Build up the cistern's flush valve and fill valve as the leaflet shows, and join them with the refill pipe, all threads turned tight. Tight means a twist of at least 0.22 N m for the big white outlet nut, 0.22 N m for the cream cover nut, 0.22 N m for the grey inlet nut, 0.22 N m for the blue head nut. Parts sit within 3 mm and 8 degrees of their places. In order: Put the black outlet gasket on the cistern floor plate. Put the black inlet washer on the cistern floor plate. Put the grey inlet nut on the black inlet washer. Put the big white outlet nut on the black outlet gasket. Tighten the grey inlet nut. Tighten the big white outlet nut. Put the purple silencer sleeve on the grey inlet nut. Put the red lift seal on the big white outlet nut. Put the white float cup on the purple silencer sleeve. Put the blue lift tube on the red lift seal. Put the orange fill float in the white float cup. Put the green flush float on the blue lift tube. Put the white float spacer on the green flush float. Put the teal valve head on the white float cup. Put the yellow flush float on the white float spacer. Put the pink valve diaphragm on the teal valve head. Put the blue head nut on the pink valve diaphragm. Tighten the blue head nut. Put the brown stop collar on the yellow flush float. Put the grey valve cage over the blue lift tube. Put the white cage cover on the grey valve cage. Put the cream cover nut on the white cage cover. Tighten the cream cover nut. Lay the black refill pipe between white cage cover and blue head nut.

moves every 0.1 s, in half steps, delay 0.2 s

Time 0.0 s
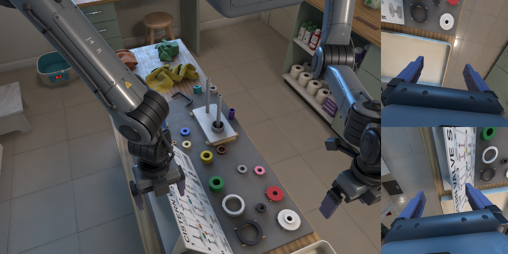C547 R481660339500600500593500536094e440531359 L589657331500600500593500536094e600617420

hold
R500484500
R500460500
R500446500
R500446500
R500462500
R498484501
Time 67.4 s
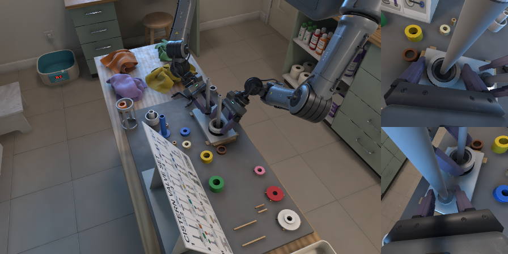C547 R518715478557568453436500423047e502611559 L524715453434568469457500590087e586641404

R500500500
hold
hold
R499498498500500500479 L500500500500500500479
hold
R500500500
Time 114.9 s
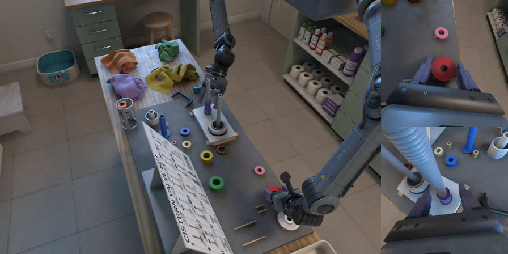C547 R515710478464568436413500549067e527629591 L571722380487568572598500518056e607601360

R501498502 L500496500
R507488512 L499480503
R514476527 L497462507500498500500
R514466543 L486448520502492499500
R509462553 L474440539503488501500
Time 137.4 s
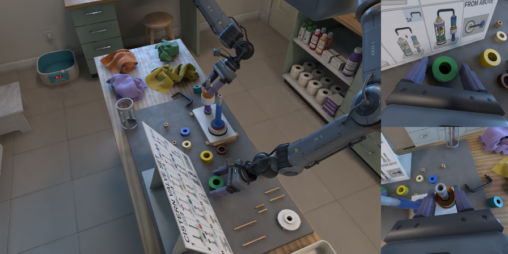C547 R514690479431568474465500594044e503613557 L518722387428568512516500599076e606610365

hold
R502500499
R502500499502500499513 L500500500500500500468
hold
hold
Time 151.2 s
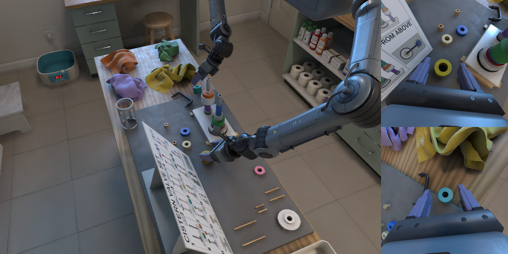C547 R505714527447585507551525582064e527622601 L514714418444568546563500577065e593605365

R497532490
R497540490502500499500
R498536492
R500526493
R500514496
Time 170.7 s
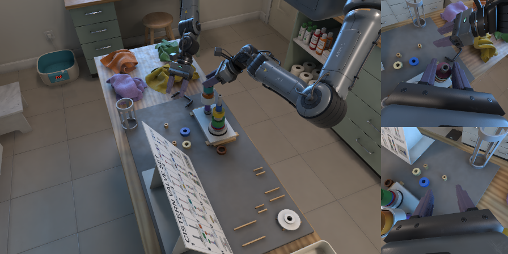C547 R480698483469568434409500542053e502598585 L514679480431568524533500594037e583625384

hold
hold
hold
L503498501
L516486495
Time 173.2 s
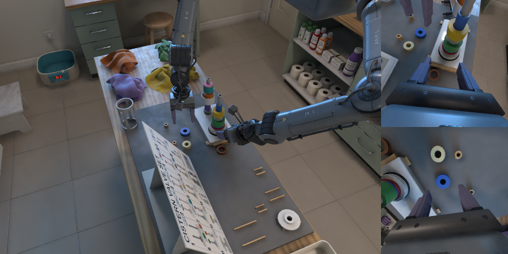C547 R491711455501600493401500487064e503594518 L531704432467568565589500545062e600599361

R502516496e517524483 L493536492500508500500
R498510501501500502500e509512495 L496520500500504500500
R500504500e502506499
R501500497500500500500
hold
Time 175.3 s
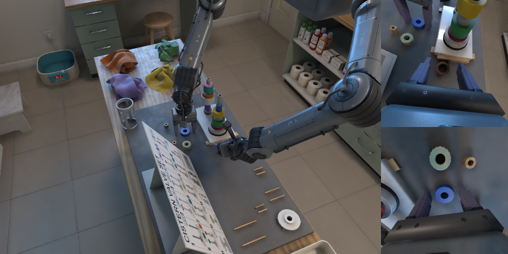C547 R492726453500600500402500481064e519609504 L529714427474568569594500535062e592604366

hold
hold
hold
R500498500
R500482500
R499460503
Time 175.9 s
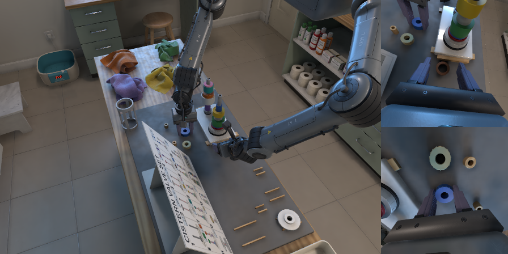C547 R492726453500600500402500481040e519609504 L529714427474568569594500535062e592604366

R497438514500498500500
R499422526500496500500
R502412534500496500500
R503410540501496497500
R507412543501494497500
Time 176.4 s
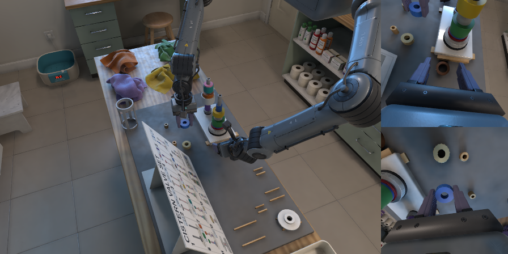C547 R492713456499600500402499480040e507598513 L529714427474568569594500535062e592604366

R511412542502494499500
R517414544502494499500
R524416544502494499500
R531424544502494499500
R538432540501492497500
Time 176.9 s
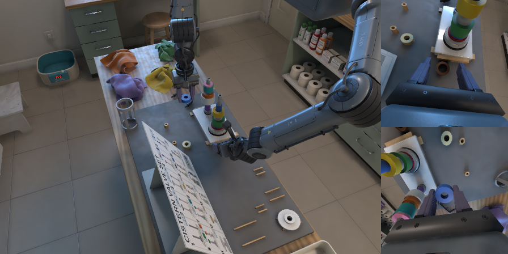C547 R494687467499600499403499475040e495580530 L529714427474568569594500535062e592604366

R542446535501492497500
R548458529502492499500
R555474525500494500500
R557488524500494500500
R547500523
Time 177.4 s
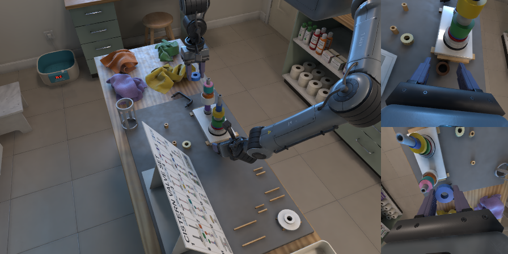C547 R505670478500600500405500468040e492569542 L529714427474568569594500535062e592604366

R530504519502498499500
R514504512
hold
hold
hold
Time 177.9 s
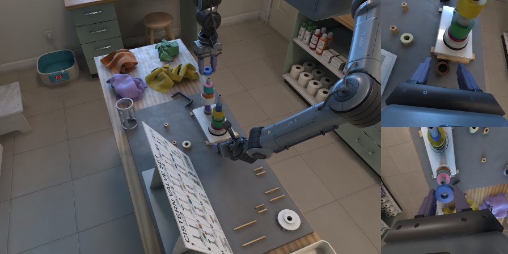C547 R515669483500600500406500465040e492569545 L529714427474568569594500535062e592604366

R503508489
R507516480
R508518481
R504518488
R502518496
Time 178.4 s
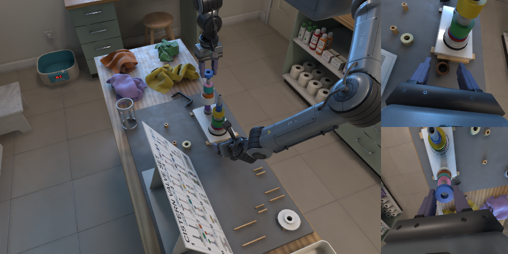C547 R516671480500600500406500465040e492570542 L529714427474568569594500535062e592604366

R502520499
R499524498
R500528500
R501518502
hold
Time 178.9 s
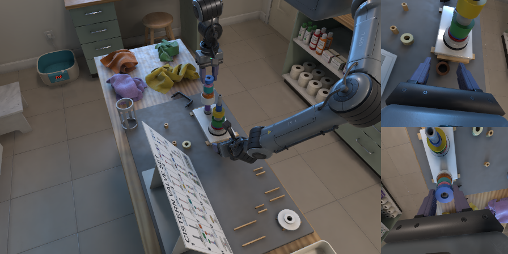C547 R517677479500600500406500465040e493574540 L529714427474568569594500535062e592604366

R500502500
hold
R500502500500506500500
R500502500500544500500
R500502500500584500500
R500502500500602500500
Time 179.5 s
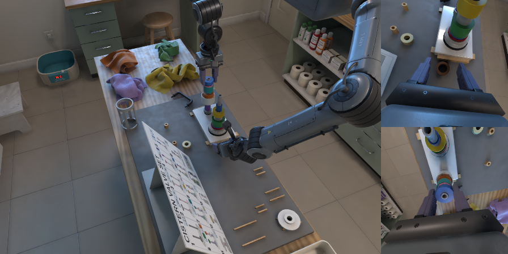C547 R517679479500600500404500471040e493576540 L529714427474568569594500535062e592604366

R500502500500604500500e501520509
R500502500498604501500e500510507
R500500500498606501500e500498500
R502500499500606500500
R502500499500604500500e501500497
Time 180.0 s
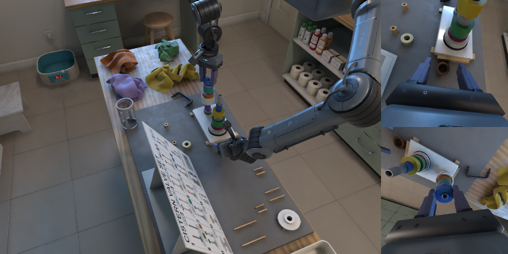C547 R516679479500600500421500562040e493581542 L529714427474568569594500535062e592604366

R502500499500602500500e499492498
R502500499499602498500
R502500499499604498500e500498500
R501500497500604500500
R501500497500604500500e500502500
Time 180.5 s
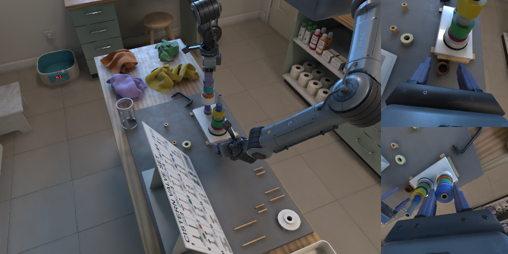C547 R516679480500600500510500599040e493581543 L529714427474568569594500535062e592604366

R501500497499604498500e499490498
R501500497499604498500
R501500497500604500500e500502500
R501500497500604500500e500494496
R501500497500604500500
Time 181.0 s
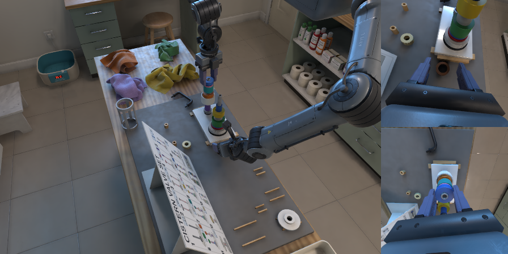C547 R516679480500600500589500545040e493581543 L529714428474568569594500535062e592604366

R501500497500604500500e500500500
R499500498498604501500e500496500
R499500498498604501500
R499500498499596498500
R499500498500560500500
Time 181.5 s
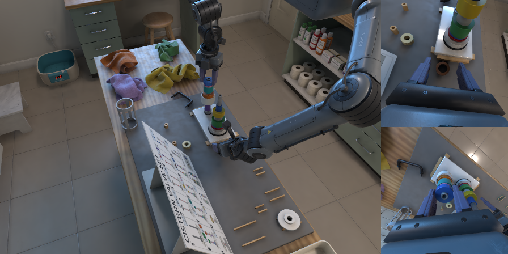C547 R517679480500600500586500449040e493580542 L529714427474568569594500535062e592604366

hold
hold
hold
R499500498500500500513
hold
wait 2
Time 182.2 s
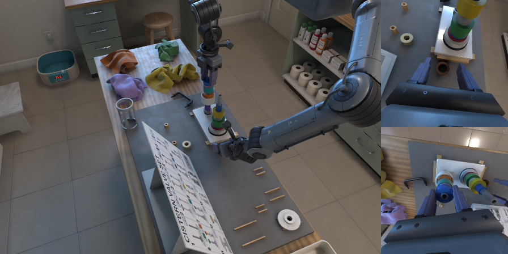C547 R517679480500600500562500422040e493584543 L529714427474568569594500535062e592604366

hold
hold
R500500500500486500500e499492498
R500500500500460500500
R500500500500432500500
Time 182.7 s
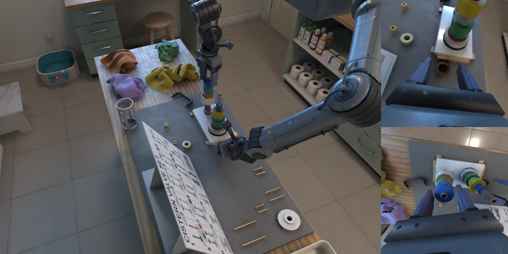C547 R517679480500600500564500423053e493584543 L529714427474568569594500535062e592604366

R501500502500406500500e498474492
R500500500500392500500
R500500500500390500500
R500500500500390500500e499472491
R500500500500388500500
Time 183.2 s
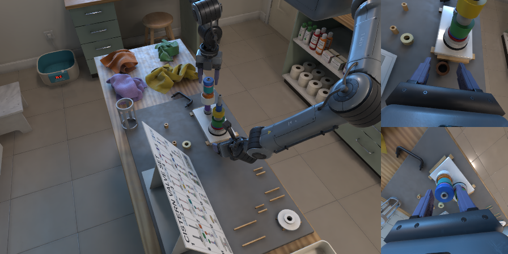C547 R516679479500600500600500492053e493578541 L529714427474568569594500535062e592604366

R500500500500388500500
R500500500500390500500e502470485
R500500500500390500500
R500500500500388500500
R500500500500388500500e503470486
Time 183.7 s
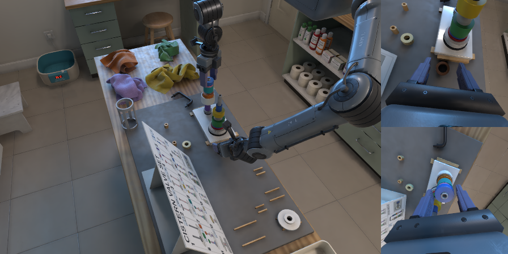C547 R517679479500600500555500584053e493571538 L529714427474568569594500535062e592604366

R500500500500388500500
R500500500500388500500e508468479
R500500500500390500500e504482491
R500498500500390500500e502494496
R500500500500388500500e500500500
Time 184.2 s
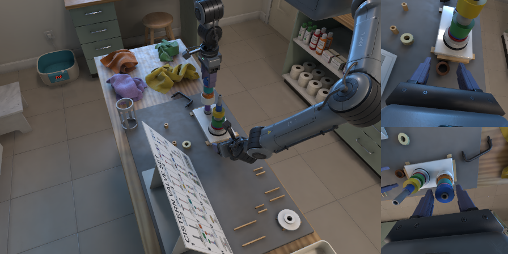C547 R516679480500600500452500588053e495563533 L529714427474568569594500535062e592604366

R500500500500388500500e500498500
R500500500500390500500e500500500
R500500500500390500500e500498500
R500500500500388500500e500502500
R499500498500388500500e501498497
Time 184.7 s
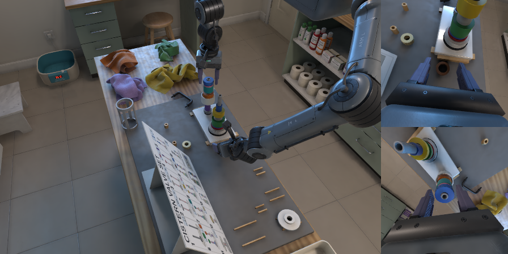C547 R517679480500600500400500500053e495562532 L529714427474568569594500535062e592604366

R500500500500390500500e497506507
R500500500500402500500
R500500500500424500500
R500500500500450500500
R500500500500478500500
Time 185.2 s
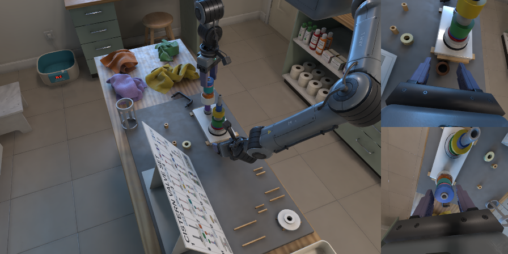C547 R516679479500600500446500416053e495562532 L529714427474568569594500535062e592604366

hold
hold
hold
R500500500500500500479
hold
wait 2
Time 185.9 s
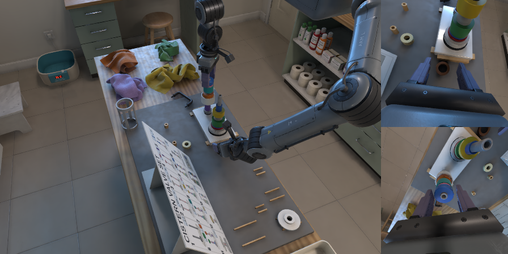C547 R516679479500600500460500408053e495560531 L529714427474568569594500535062e592604366

hold
hold
R499500498500516500500
R499500498500540500490
R499500498500568500500
